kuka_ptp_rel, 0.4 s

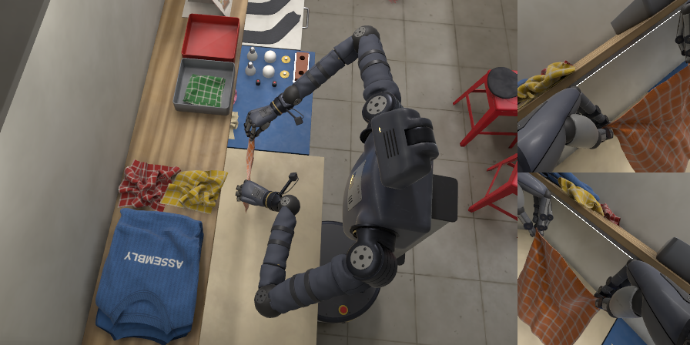R joints 50 77 -89 110 76 4 -2, 476 -260 313, 28 34 -90, 77 48 42, 0, tips 14 42 125, 21 52 126, 4 48 126, -12 47 121, -28 49 110. L joints 49 24 -95 115 -15 -76 94, 462 -43 313, 39 -22 -90, -89 17 -42, 0, tips 13 -37 126, 19 -49 125, 5 -47 124, -13 -47 122, -27 -49 109. Torso joints 932. Base. Camera 326 503 1784, 6 -39 -92, -98 -19 1

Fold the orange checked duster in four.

R: PTP_REL {A1 -1.91, A2 -1.25, A3 0.28, A4 -1.69, A5 0.37, A6 1.33, A7 -1.71}
L: PTP_REL {A1 -0.49, A2 -0.46, A3 -1.46, A4 -1.82, A5 -1.42, A6 0.13, A7 1.29}
